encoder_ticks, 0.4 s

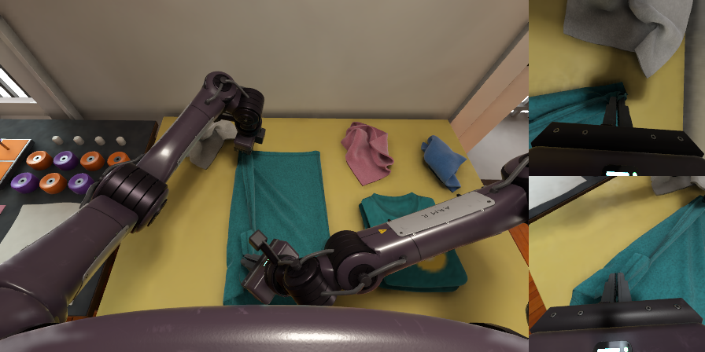R joints 70 37 -122 134 -8 -54 83, 283 36 837, 38 52 -77, 81 -59 0, 3. L joints 54 1 -36 46 -72 -69 173, 629 50 817, 21 6 -97, 94 -28 19, 3. Torso joints 719. Base. Head 0 56. Camera 127 0 1418, 55 0 -83, 0 -100 0
2841,2473,664,3572,1952,1431,2993,3,2662,2054,1634,2575,1224,1266,4018,3,719,0,0,2048,2048,2686

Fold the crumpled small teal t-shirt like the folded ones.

2848,2491,617,3567,2030,1451,2932,0,2633,2039,1660,2589,1281,1216,4017,5,720,0,0,2048,2048,2686
